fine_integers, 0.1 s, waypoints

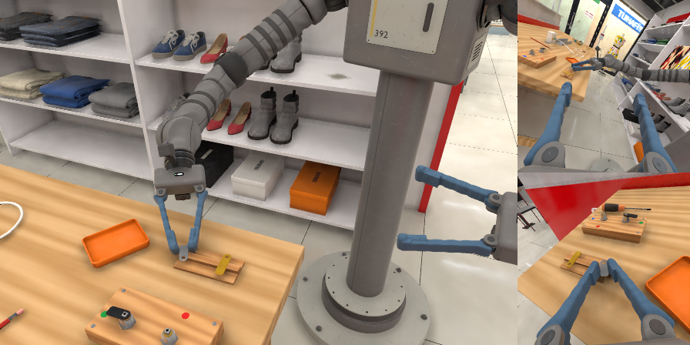R 764 -95 25, 60 67 -45, 74 -67 0, 15. L 543 234 145, 21 -98 -7, -92 -22 32, 124. Camera 1078 357 538, -64 -54 -55, -64 77 -1
76381,-9503,2539,-21550,-9637,-13326,1484,54329,23395,14494,15307,-8685,10894,12400

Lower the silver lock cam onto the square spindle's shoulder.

76415,-9471,2986,-21513,-9624,-13370,846,54337,23388,14497,15305,-8685,10898,12400
